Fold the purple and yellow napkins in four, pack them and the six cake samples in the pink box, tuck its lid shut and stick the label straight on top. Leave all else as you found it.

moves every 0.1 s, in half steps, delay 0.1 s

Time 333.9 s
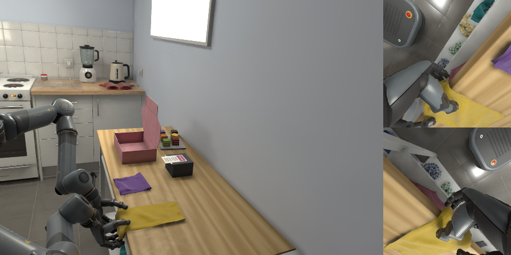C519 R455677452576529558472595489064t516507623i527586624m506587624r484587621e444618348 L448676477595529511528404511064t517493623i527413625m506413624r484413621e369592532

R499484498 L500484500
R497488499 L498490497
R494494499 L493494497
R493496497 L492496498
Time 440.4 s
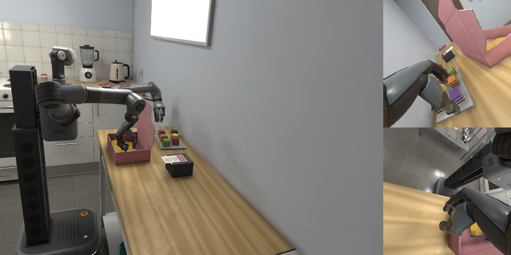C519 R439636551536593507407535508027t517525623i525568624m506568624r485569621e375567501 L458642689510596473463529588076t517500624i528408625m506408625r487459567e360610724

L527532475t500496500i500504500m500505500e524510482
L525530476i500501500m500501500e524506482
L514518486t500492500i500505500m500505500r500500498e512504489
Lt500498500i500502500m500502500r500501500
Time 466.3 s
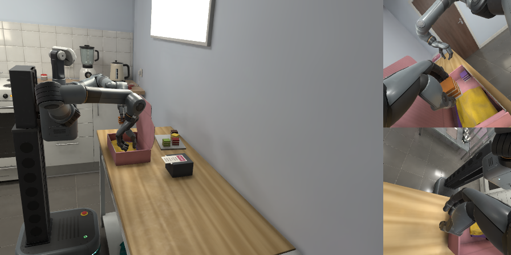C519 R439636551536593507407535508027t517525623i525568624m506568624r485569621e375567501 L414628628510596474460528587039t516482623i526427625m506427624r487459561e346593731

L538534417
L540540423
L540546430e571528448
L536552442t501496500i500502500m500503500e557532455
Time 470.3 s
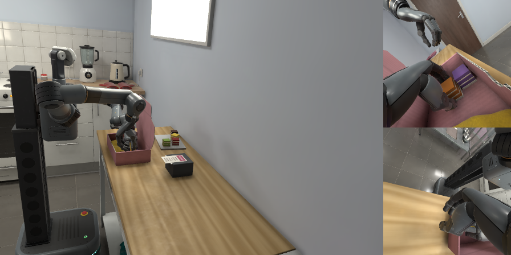C519 R439636551536593507407535508027t517525623i525568624m506568624r485569621e375566501 L432664593513595471461531586052t516488624i527419625m506419624r487460566e378618707

L496494505479500490500
L496492508479500490500
L497492509480500492500
L498496504480500492500
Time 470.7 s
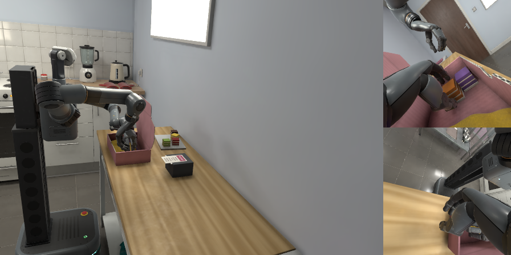C519 R439636551536593507407535508027t517525623i525568624m506568624r485569621e375566501 L432663594519588457463547580052t516488624i527419625m506419624r487460566e371626711

L502498499480498492500
L506500491t501496500i500502500m500502500r500500499
L506502484496500498500r500500497
L506502484
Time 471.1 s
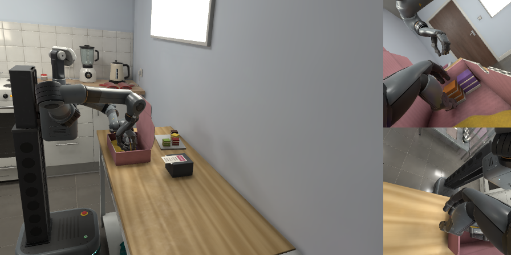C519 R439636551536593507407535508027t517525623i525568624m506568624r485569621e375566501 L432662593523582448465557575050t517486624i527420625m506420624r487460566e367634711

L504502492t500500499r500500501
L502500496t500501500
hold
hold
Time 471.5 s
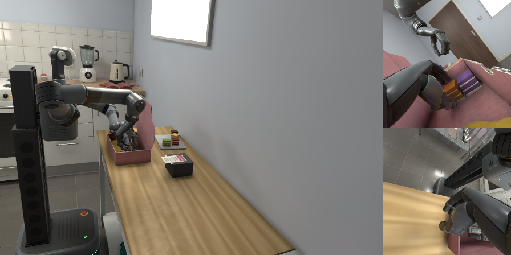C519 R439636551536593507407535508027t517525623i525568624m506568624r485569621e375566501 L433662591524582448466557574048t517485623i526421625m506421624r487460566e368635709

hold
L498494501504500502500i500499500
L498486504508500504500t500501500m500499500
L498478504511500505500
L496472505513500506500t500502500i500498500m500498500
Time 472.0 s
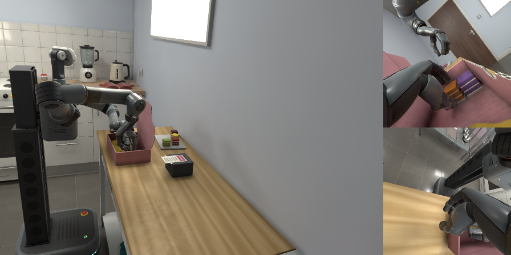C519 R439636551536593507407535508027t517525623i525568624m506568624r485569621e375566501 L433661591522584450465555576049t517486624i526421625m506421624r487460566e369632710

L494464509516500506500e524430508
L488454515518500509500t500502500i500498500m500498500e522414512
L484448523521502510500
L479444530523502509500t500502500i500498500m500498500
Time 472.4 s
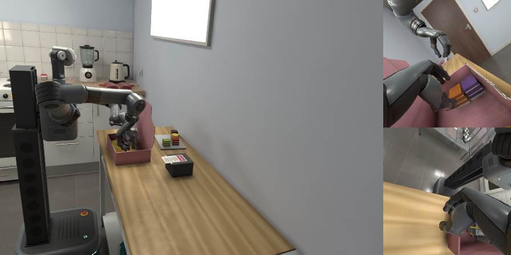C519 R439636551536593507407535508027t517525623i525568624m506568624r485569621e375567501 L432653594518590460462544581052t517487624i527419625m506419624r487460566e373619712

L473446539517500508500t500502500
L469450547511500505500t500502500i500498500m500498500
L470456549508500504500
L476464543507500503500t500501500
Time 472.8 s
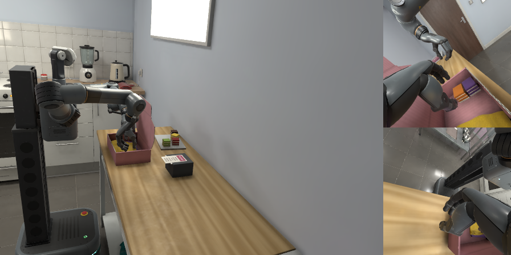C519 R439636551536593507407535508027t517525623i525568624m506568624r485569621e375567501 L426641603513595471460531586056t517489624i527417625m506417624r487460566e371600717

L485478524
hold
hold
hold
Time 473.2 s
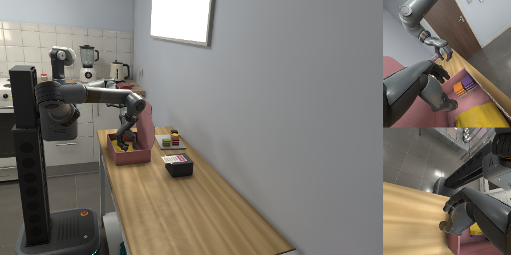C519 R439636551536593507407535508027t517525623i525568624m506568624r485569621e375567501 L422636609512596474460529587058t517490624i527416625m506416624r487460566e366595721

L492492520
L482482541
L476476554
L473474561
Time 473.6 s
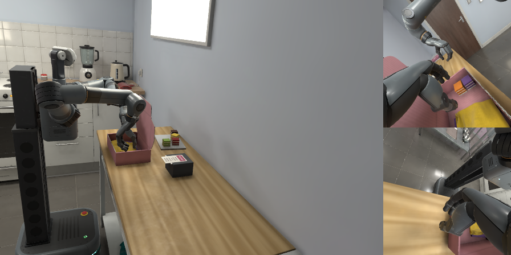C519 R439636551536593507407535508027t517525623i525568624m506568624r485569621e375567501 L421634613512596474460529587058t517490624i527416625m506416624r487460566e361594724

L473472571
L471470579
L470472585e410480524
L471476587
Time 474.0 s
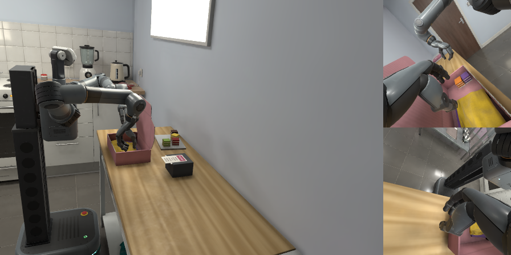C519 R439636551536593507407535508027t517525623i525568624m506568624r485569621e375567501 L415628628512596473460529587058t517490624i527416625m506416624r487460566e345590731

L475480589
L477486592
L476492593
L473496593e422478492
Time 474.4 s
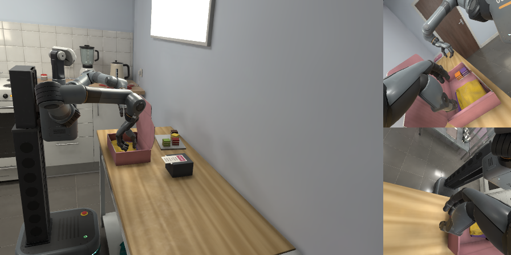C519 R439636551536593507407535508027t517525623i525568624m506568624r485569621e375567501 L409623647512595473460530587058t517490624i527416625m506416624r487460566e325588735

L474500592501502502500e429474487
L477504592
L488510594
L503514594
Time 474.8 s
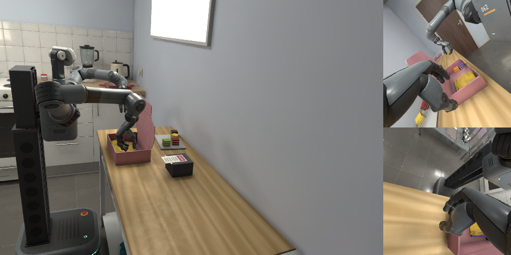C519 R439636551536593507407535508027t517525623i525568624m506568624r485569621e375567501 L403623667512595473461530587058t517490624i527416625m506416624r487460566e308583732

L525518589
L546522580
L563526566
L575526551502500499500
